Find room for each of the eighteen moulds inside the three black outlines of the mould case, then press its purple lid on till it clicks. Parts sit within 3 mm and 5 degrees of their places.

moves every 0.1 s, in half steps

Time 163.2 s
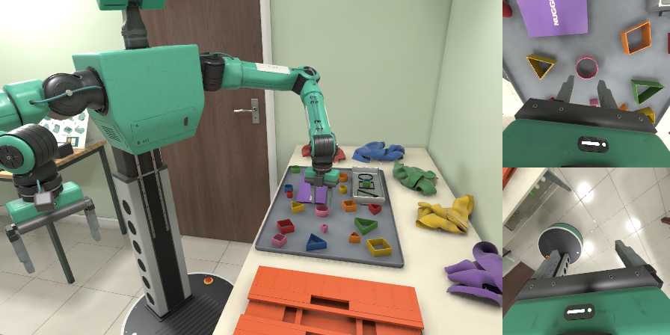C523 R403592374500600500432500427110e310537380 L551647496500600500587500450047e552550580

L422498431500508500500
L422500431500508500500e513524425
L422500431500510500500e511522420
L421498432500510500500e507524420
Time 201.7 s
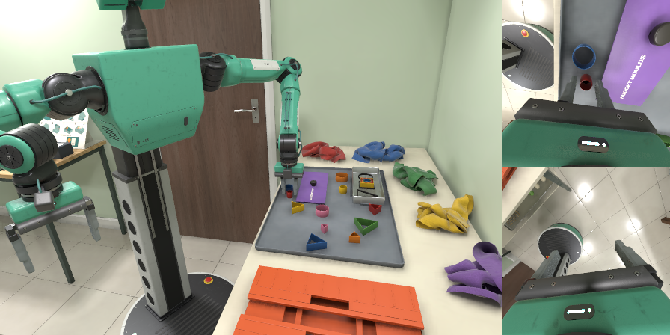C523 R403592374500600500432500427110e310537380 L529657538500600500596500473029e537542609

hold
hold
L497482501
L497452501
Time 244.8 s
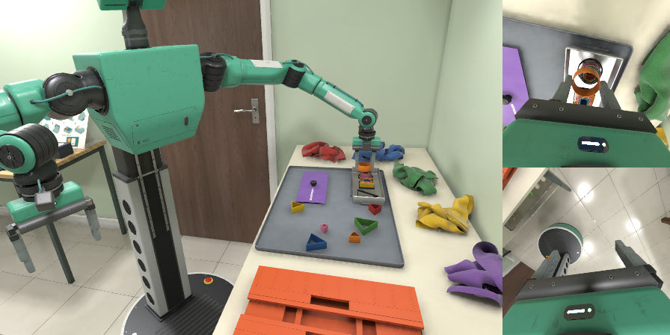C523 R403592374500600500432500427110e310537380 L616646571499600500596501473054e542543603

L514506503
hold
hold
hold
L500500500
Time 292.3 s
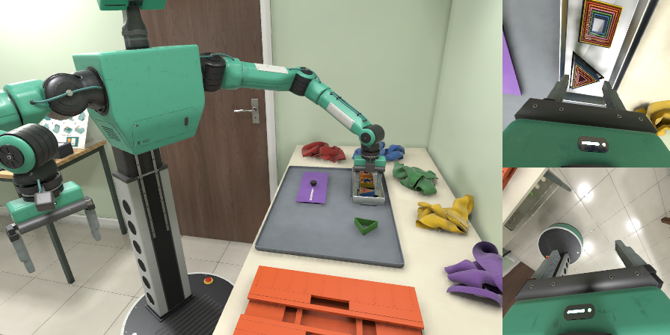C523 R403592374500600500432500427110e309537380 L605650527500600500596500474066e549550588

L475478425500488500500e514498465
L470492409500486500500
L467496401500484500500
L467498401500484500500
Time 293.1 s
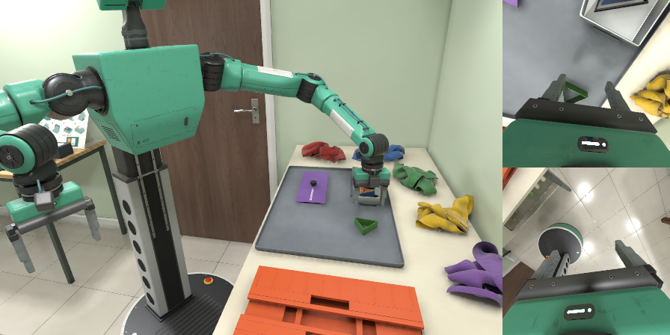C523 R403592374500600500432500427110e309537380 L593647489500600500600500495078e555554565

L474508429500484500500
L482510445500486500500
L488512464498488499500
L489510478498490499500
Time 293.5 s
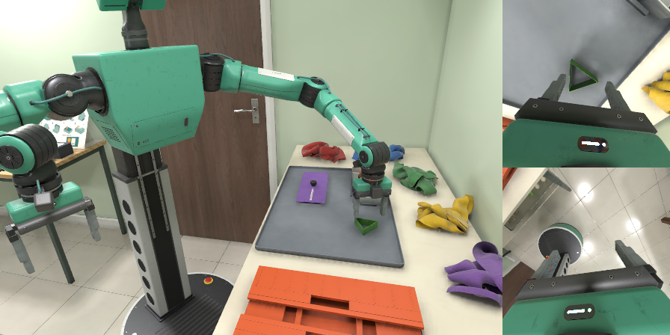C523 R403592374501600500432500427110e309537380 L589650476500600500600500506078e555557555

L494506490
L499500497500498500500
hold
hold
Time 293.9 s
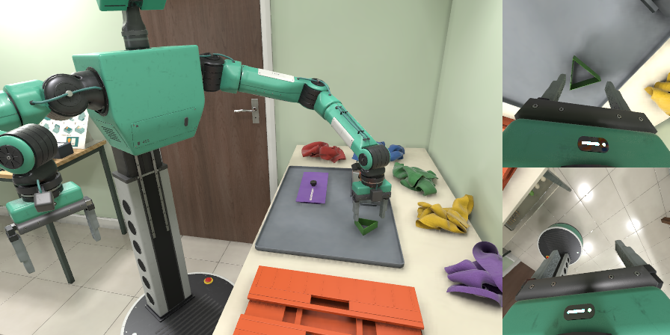C523 R403592374500600500432500427110e309537380 L588651475500600500600500508078e555557554

hold
hold
hold
L500498504
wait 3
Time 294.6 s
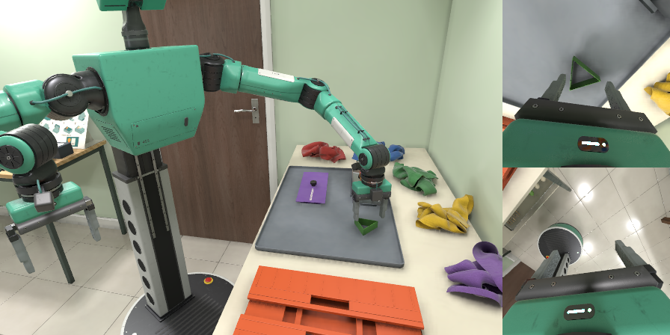C523 R403592374501600500432500427110e309537380 L588651475500600500600500508078e555557554

L499518502
L499534502
L497534501
L499520502
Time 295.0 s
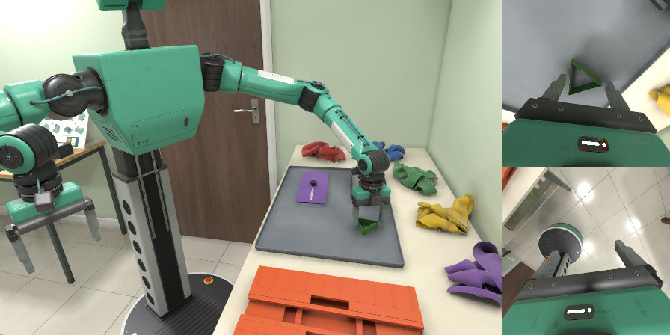C523 R403592374500600500432500427110e309537380 L588656475500600500600500508078e554560552

L499508502
hold
hold
L499498502500500500484
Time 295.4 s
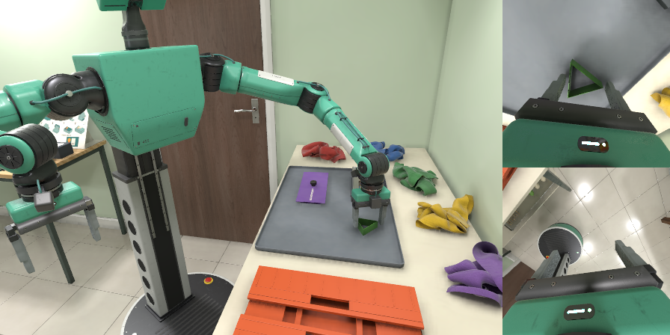C523 R403592374501600500432500427110e309537380 L588657475500600500600500508078e554561552

hold
hold
hold
L499482502
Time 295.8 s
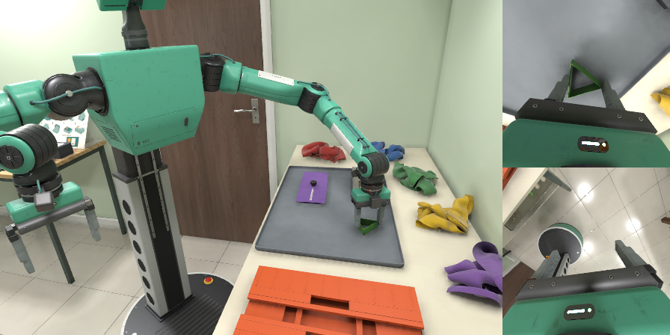C523 R403592374500600500432500427110e309537380 L588657475500600500600500508064e554561552

L499452502
L502432513500502500500
L506434531500508500500
L514456558500512500500e502466551
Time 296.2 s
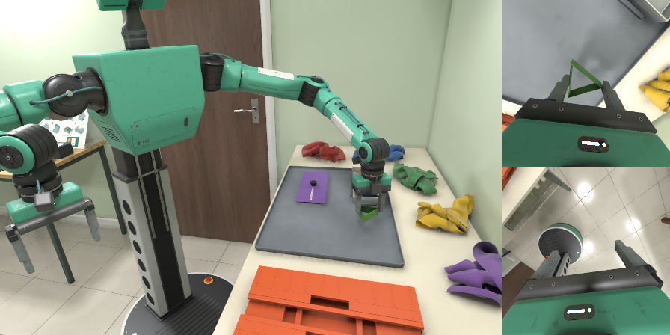C523 R403592374501600500432500427110e309537380 L589645479500600500600500505064e555556558

L526478582500514500500
L531494598499514502500
L531498603499514502500
L531500603500516500500
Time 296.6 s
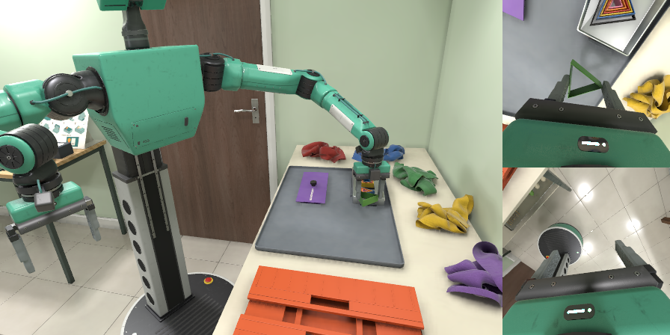C523 R403592374500600500432500427110e309537380 L596643499500600500600500494064e554551572

L531500603500516500500
L531500598500516500500
L529502593500514500500e488482543
L524506581500514500500e488486535
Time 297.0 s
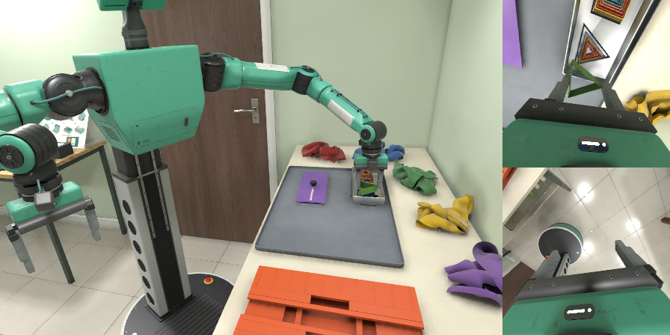C523 R403592374501600500432500427110e309537380 L602644519500600500599500483064e551548584

L520508568501516498500
L514512551501514498500
L510512533500512500500
L504508518500508500500
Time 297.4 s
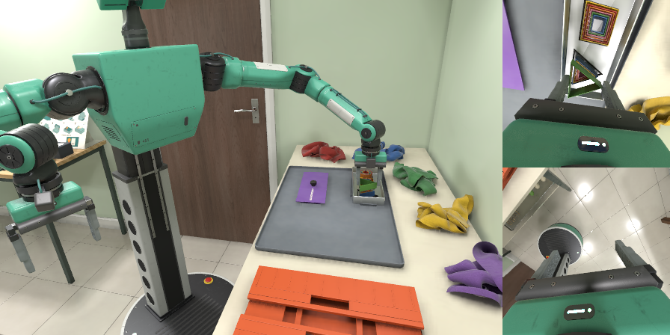C523 R403592374500600500432500427110e309537380 L605647528500600500596500473064e549548589

hold
L498498504
hold
hold
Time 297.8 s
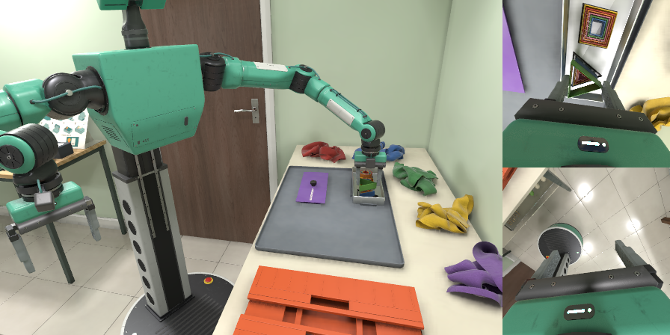C523 R403592374500600500432500427110e309537380 L605647529500600500596500473064e549548589

L500502500
L500506500500502500500
L498510499
L498510499
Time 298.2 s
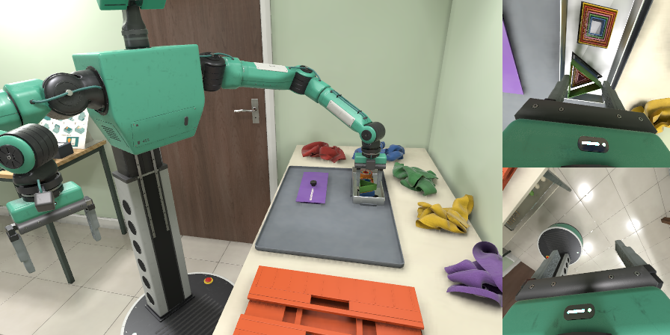C523 R403592374500600500432500427110e309537380 L606649529500600500596500472064e549548588

L499512502
L499514502
L499518502
L497522501
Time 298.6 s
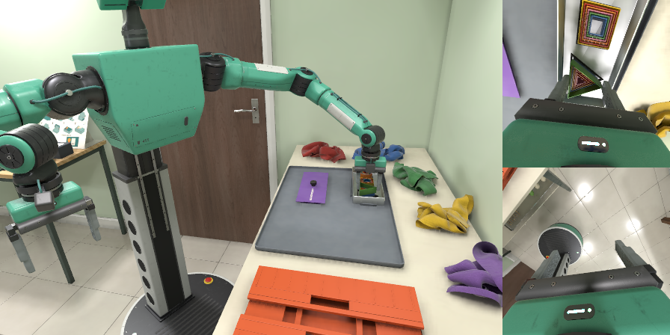C523 R403592374500600500432500427110e309537380 L606652529500600500596500472064e549550587

L497520501
L498516499
L500510500
L499504502
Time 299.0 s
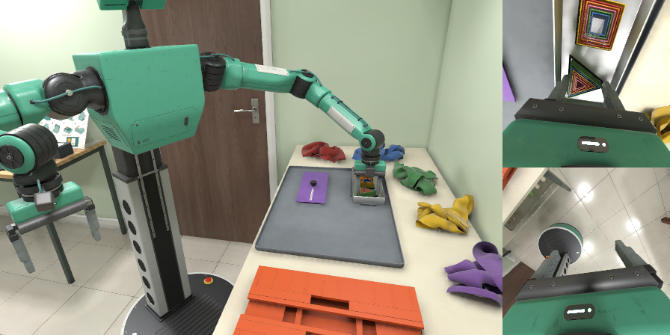C523 R403592374500600500432500427110e309537380 L606656528500600500596500472064e549552585

hold
hold
L499498502500500500511
hold
hold
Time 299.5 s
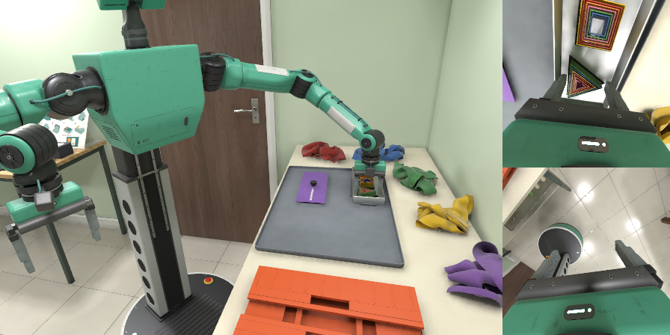C523 R403592374500600500432500427110e309537380 L606656529500600500596500472075e549552585

hold
L497488501
L497466501
L494454503500496500500
L487456507500488500500
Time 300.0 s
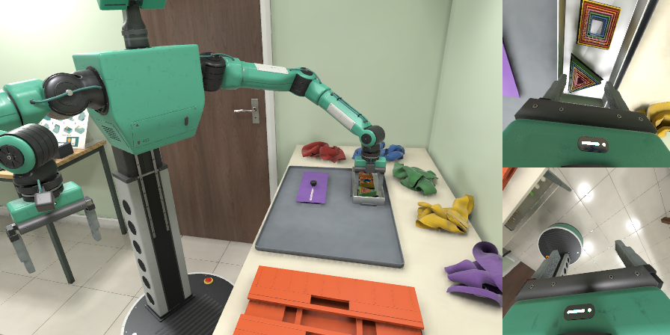C523 R403592374500600500432500427110e309537380 L605651529500600500596500473075e549550588

L475468512500478500471
L465480520500468500500
L454490525500462500500
L451496528500460500500
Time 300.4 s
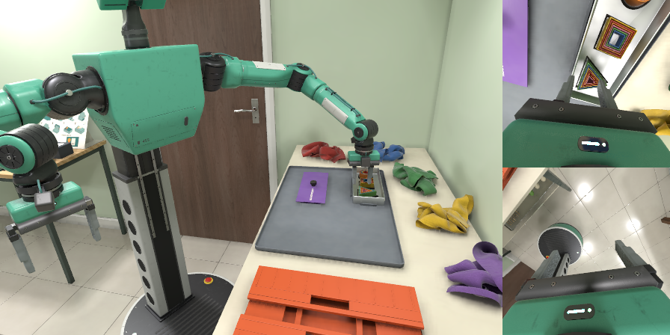C523 R403592374500600500432500427110e309537380 L599646532500600500600500494046e546546595

L451498528499460502500
L451498528499460502500
L451498528500462500500
L451498528500462500500
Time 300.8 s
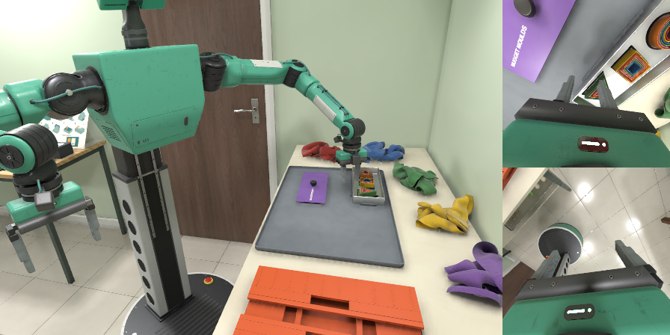C523 R403592374500600500432500427110e310537380 L589646538500600500597500522046e542543603

L451500528499462502500
L451500528499460502500
L452498526499460502500
L452498526500462500500
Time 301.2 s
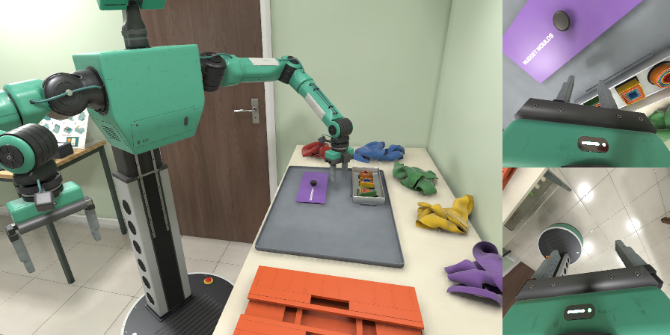C523 R403592374500600500432500427110e310537380 L579646544500600500587500549046e537539610

L451498528500462500500
L451498528499460502500
L451500528499460502500
L451502528500462500500
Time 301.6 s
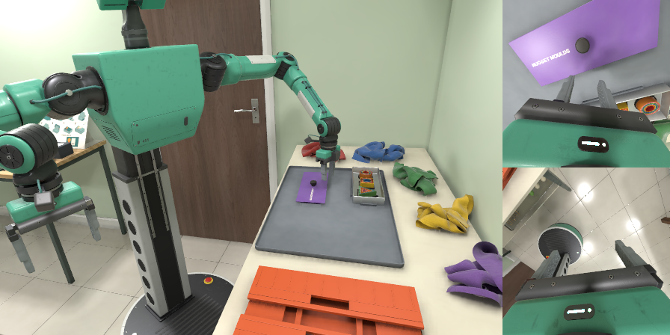C523 R403592374500600500432500427110e310537380 L569646549500600500570500572046e533535615

L452504526500462500500
L455506524499460502500
L464510521499460502500
L470512518500462500500
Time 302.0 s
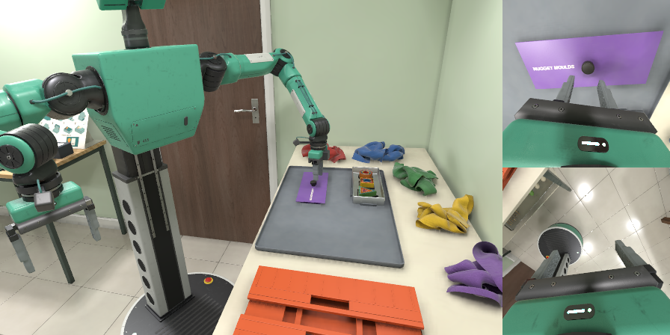C523 R403592374500600500432500427110e310537380 L561648554500600500546500589046e530532619

L477510513500466500500
L484506509500470500500
L490504506500480500500
hold
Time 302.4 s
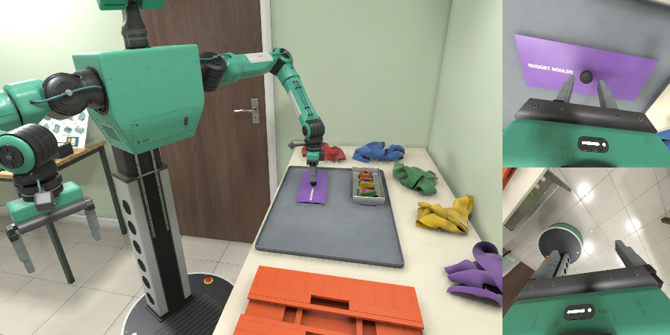C523 R403592374500600500432500427110e310537380 L557649556501600500527500596046e529532620

L497498501500498500500
hold
hold
L499520502
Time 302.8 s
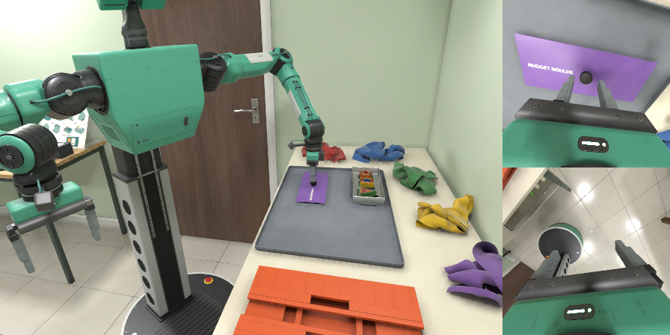C523 R403592374500600500432500427110e310537380 L557650556501600500526500597046e529532620

L499540502
L499538502
L500522500
L499508502
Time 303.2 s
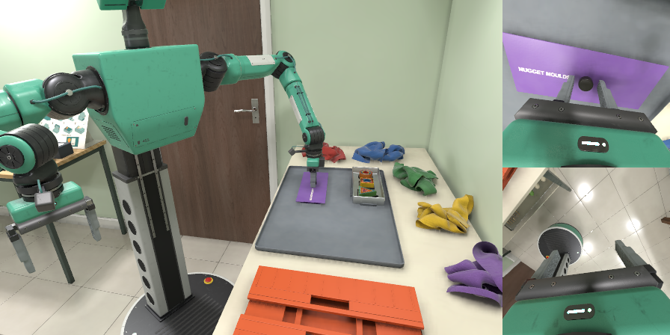C523 R403592374500600500432500427110e310537380 L557657557500600500526500597046e531535617

L497502501
hold
L497498501500502500460
L498498499500502500460
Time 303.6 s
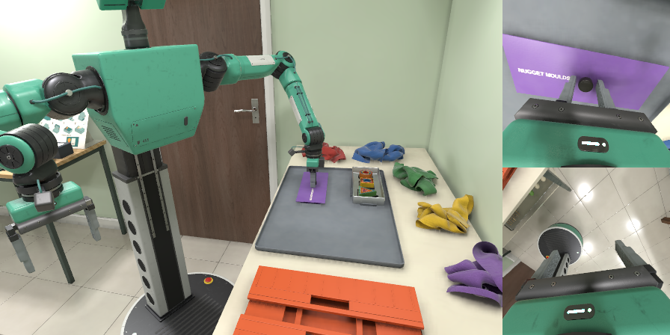C523 R403592374500600500432500427110e310537380 L557657557500600500527500596030e531535617

L500498500500500500460
hold
L499494502
L497468501
L500440500
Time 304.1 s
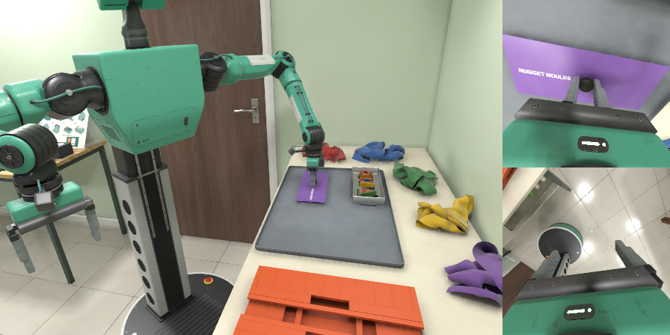C523 R403592374500600500432500427110e310537380 L557655556500600500526500596027e531534618

L516430500
L536440497
L567462490
L592484486
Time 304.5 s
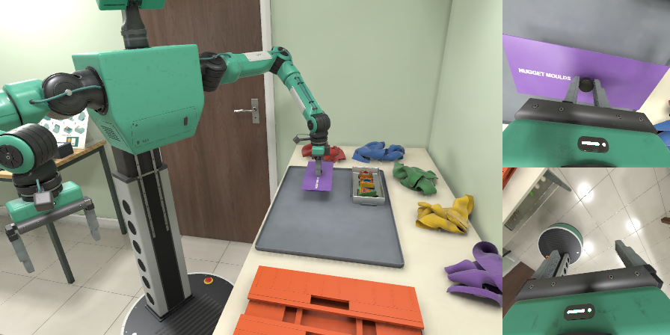C523 R402592374501600500432500427110e310537380 L565643555500600500526500596027e529531620

L602498484
L603498485500502500500
L601496486e541528454
L601496486
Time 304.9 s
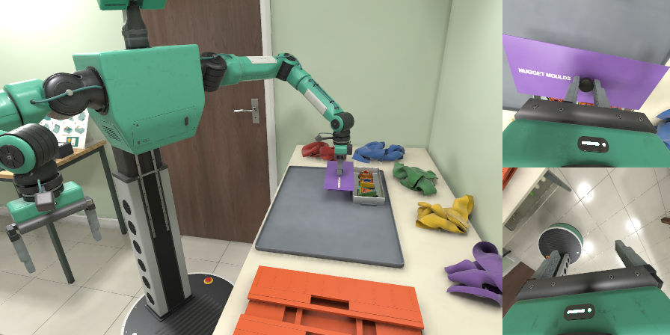C523 R403592374500600500432500427110e310537380 L586643552499600500527500596027e536537612

L599496485
L586502487501500498500
L574506490
L557510492
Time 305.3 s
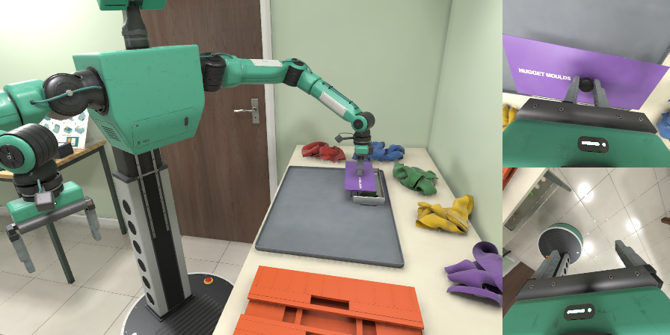C523 R403592374500600500432500427110e310537380 L605644549499600500527500596027e543543602

L539512496
L524508497
L510504499
hold
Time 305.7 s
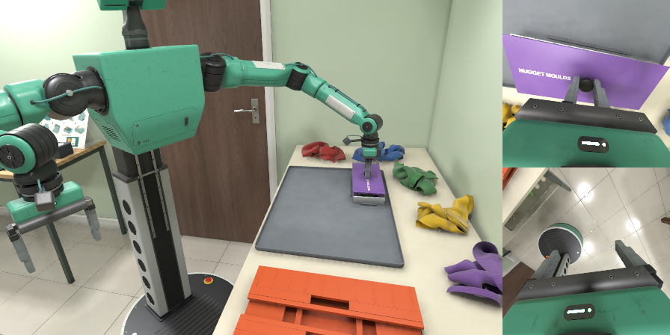C523 R403592374500600500432500427110e309537380 L611646548500600500527500596027e545546597

hold
hold
L499496502
L499496502500502500500
L497500501
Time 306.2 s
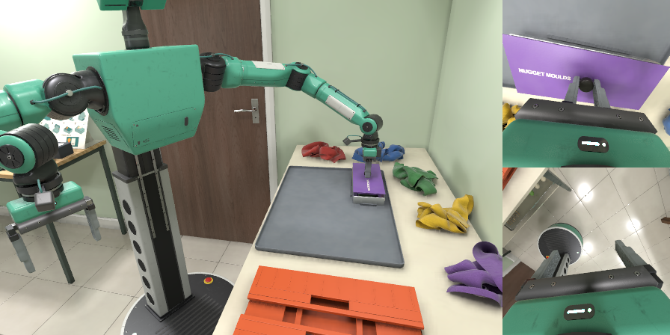C523 R403592374500600500432500427110e309537380 L611646548500600500528500596027e545546597

L497504501
L497506501
L497504501
L497506501
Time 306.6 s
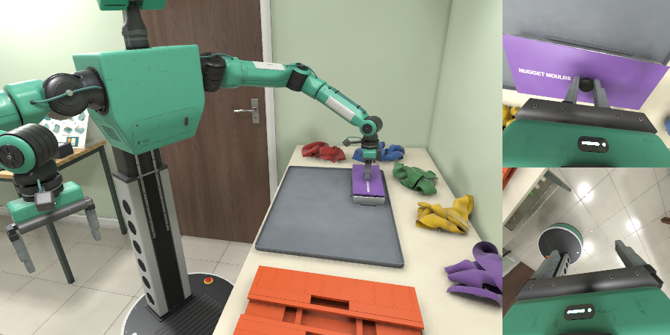C523 R403592374500600500432500427110e309537380 L611648548500600500528500596027e545546596

L499508502
L499510502
L498512499
L497514501
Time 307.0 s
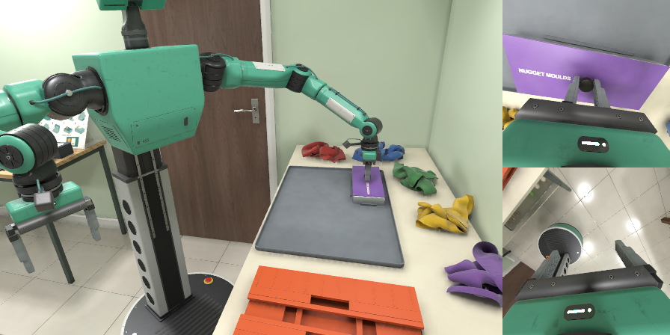C523 R403592374501600500432500427110e309537380 L611650548500600500528500596027e546547595

L497520501
L499522502
L499522502
hold
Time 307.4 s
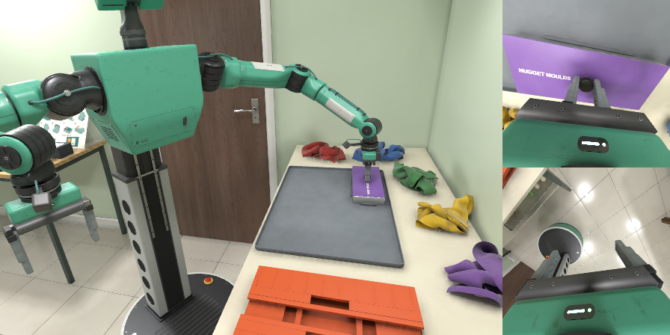C523 R402593374501600500432500427110e310537380 L611650548500600500528500596027e546548595

hold
L499512502
L499504502
L499498502
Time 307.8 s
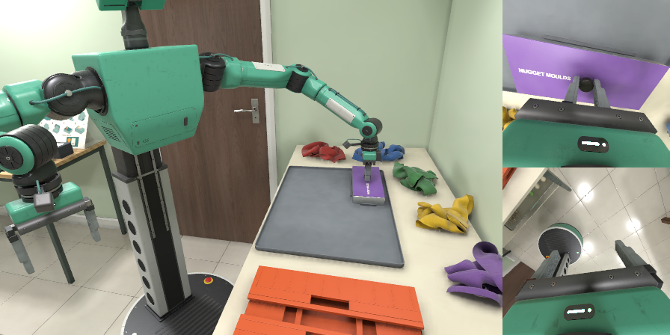C523 R403593374500600500432500427110e310538380 L611650548500600500528500596027e546548595

L499494502
L499492502
hold
hold
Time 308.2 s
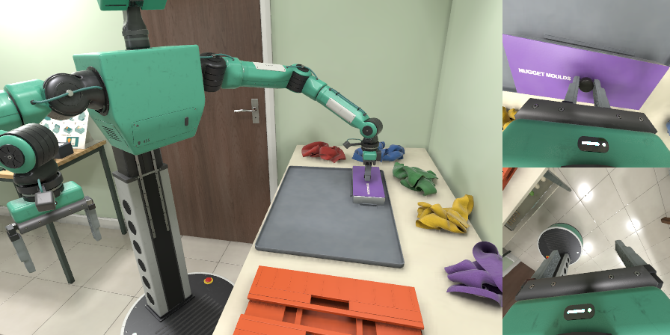C523 R403592374500600499432500427110e309537380 L612650548500600500528500596027e546547595

hold
hold
L496494500
L496496500500500500517
hold
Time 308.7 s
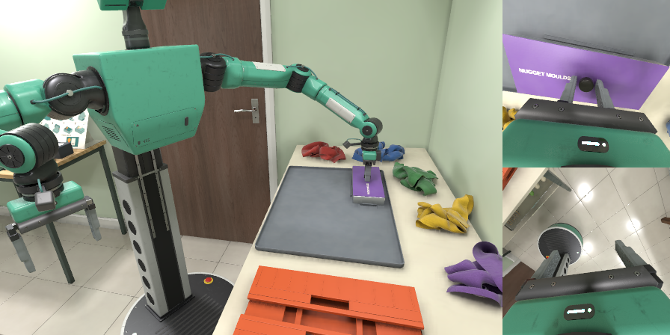C523 R403592374500600499432500427110e309537380 L611650548500600500528500596044e546547595

L497498501
hold
L498498499
L498480499
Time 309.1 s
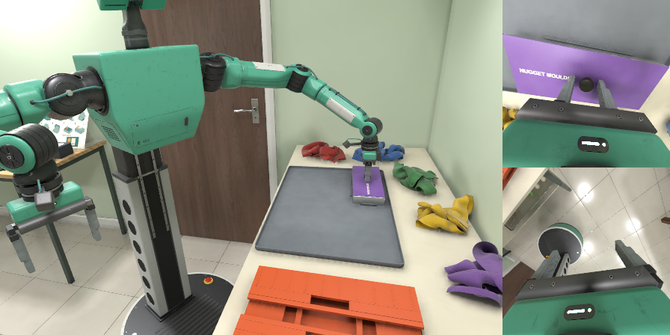C523 R403592374500600500432500427110e310537380 L611649548500600500528500596044e546547595

L497460501500500500540
L494440503500500500540
L487428502500500500540
L472422496500500500540
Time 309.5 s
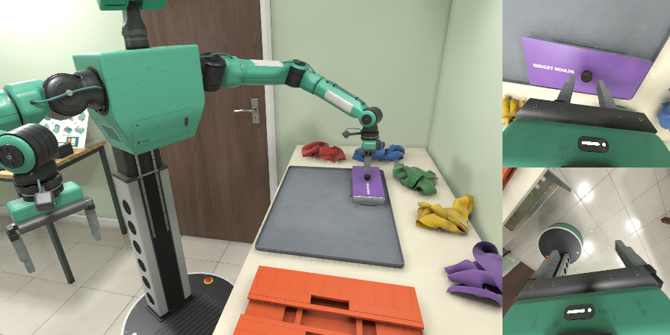C523 R403592374500600500432500427110e309537380 L610637548500600500528500596044e544543600

L455424494500500500540
L440432493500500500540
L434440492500500500540
L434452492500500500523
